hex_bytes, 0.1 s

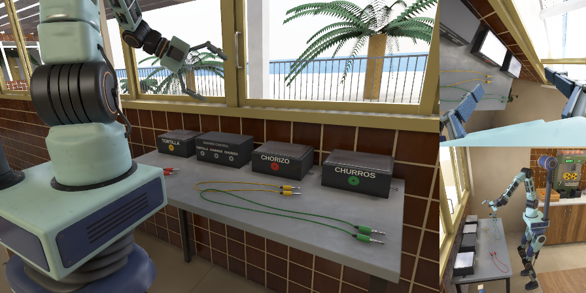R -15 63 904, 83 55 12, 52 -83 19, 138. Base. Camera 1238, -2 31 95, 100 6 0

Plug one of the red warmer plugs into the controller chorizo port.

8BC6CA81B8897A8A06000800800800
